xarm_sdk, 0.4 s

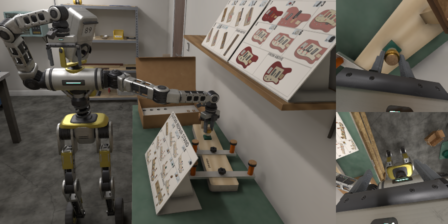R 278 22 512, 0 0 -100, 0 -100 0, 110. L 212 754 100, 0 0 -100, -44 90 0, 37. Base. Camera 1401 328 783, -90 14 -42, 13 99 4
right.set_servo_cartesian([278.4, 21.6, 512.0, -180.0, 0.0, -0.1])
right.set_gripper_position(850)
left.set_servo_cartesian([211.9, 753.8, 100.2, -179.8, 0.0, -153.8])
left.set_gripper_position(283)
base.move(0.0, 0.0, 0.0)

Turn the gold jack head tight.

left.set_servo_cartesian([211.8, 754.0, 100.2, -179.8, 0.0, -185.0])
left.set_gripper_position(206)
base.move(0.1, 0.0, 0.0)
